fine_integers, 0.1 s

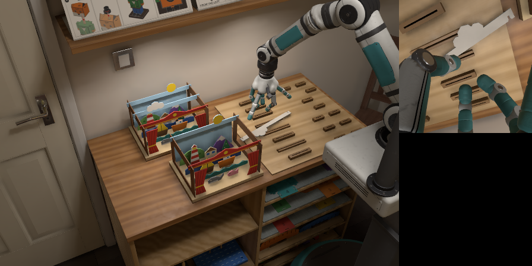R 578 171 157, 0 1 -100, 98 20 0, 30, tips 0 -23 147, 113 -37 129, 14 19 147, -14 19 147, -112 -36 129. Base. Camera -556 977 1213, 69 -31 -66, -44 -90 -3
57796,17126,15723,-19871,-24298,-68,3049,0,-2309,14690,11311,-3672,12893,1369,1918,14657,-1372,1856,14689,-11246,-3649,12935,0,0,0

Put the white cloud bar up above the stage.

59258,14395,11154,-19933,-24335,-60,3014,0,-2319,14690,11315,-3665,12910,1392,1949,14673,-1386,1860,14686,-11268,-3649,12908,-3,-7,0
